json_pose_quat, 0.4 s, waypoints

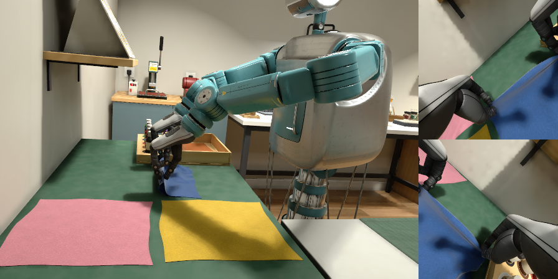R 570 36 849, 0 3 -100, 100 -6 0, 0, tips 10 39 124, 18 46 124, 6 45 63. L 582 228 849, -1 -4 -100, -100 6 0, 0, tips 17 -42 123, 18 -57 124, 7 -45 63. Base. Camera 675 1000 1131, -25 -94 -22, -97 23 9
{"right": {"position": [0.570, 0.036, 0.849], "rotation": [0.011, -0.727, -0.686, -0.012], "gripper": 0.000, "thumb": [0.010, 0.039, 0.124], "index": [0.018, 0.046, 0.124], "middle": [0.006, 0.045, 0.063]}, "left": {"position": [0.582, 0.228, 0.849], "rotation": [0.014, 0.684, -0.730, 0.011], "gripper": 0.000, "thumb": [0.017, -0.042, 0.123], "index": [0.018, -0.057, 0.124], "middle": [0.007, -0.045, 0.063]}, "base": [0.000, 0.000, 0.000]}

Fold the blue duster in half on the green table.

{"right": {"position": [0.592, 0.035, 0.829], "rotation": [0.011, -0.727, -0.686, -0.013], "thumb": [0.017, 0.059, 0.117], "index": [0.021, 0.028, 0.115]}, "left": {"position": [0.603, 0.226, 0.830], "rotation": [0.013, 0.684, -0.729, 0.012], "thumb": [0.017, -0.054, 0.118], "index": [0.019, -0.042, 0.118]}}
